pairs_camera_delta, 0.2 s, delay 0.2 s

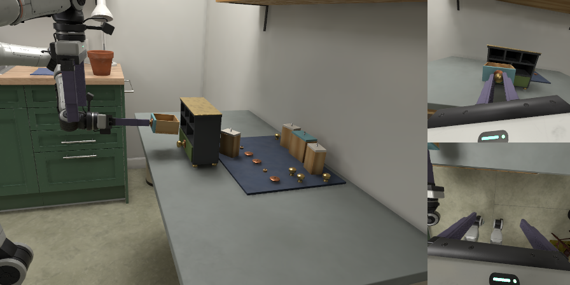R -342 -86 826, -6 93 36, 22 36 -90, 128. L -251 -73 1207, 95 1 32, 31 8 -95, 23. Base. Camera 497, 6 -93 -36

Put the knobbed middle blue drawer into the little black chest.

R: position x=+0 y=+0 z=+0 | L: position x=+8 y=+0 z=+1 rotation rx=+0.2 ry=+0.1 rz=-0.2 grip=-11 | base forward=+0 left=+0 turn_left=+0.0
